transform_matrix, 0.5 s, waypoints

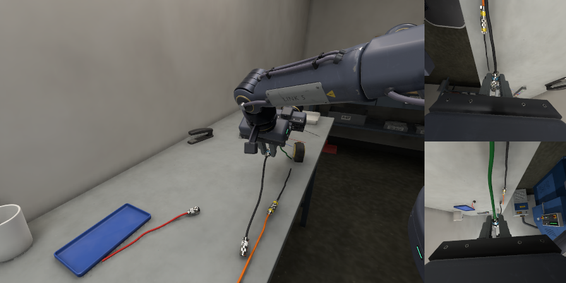R 551 -35 991, 0 86 -50, -100 0 1, 14. L 549 70 1003, 0 -56 -83, 100 0 0, 17. Camera 380 627 1275, 49 -78 -40, -85 -53 -2
right matrix: -0.005 -1.000 -0.002 0.551 -0.503 0.000 0.864 -0.035 -0.864 0.005 -0.503 0.991; gripper: 0.014
left matrix: -0.003 1.000 -0.001 0.549 0.829 0.002 -0.559 0.070 -0.559 -0.002 -0.829 1.003; gripper: 0.017

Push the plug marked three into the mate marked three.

right matrix: -0.004 -1.000 -0.002 0.550 -0.498 0.000 0.867 -0.033 -0.867 0.005 -0.498 0.990; gripper: 0.000
left matrix: -0.003 1.000 0.000 0.548 0.823 0.003 -0.568 0.063 -0.568 -0.001 -0.823 1.002; gripper: 0.001
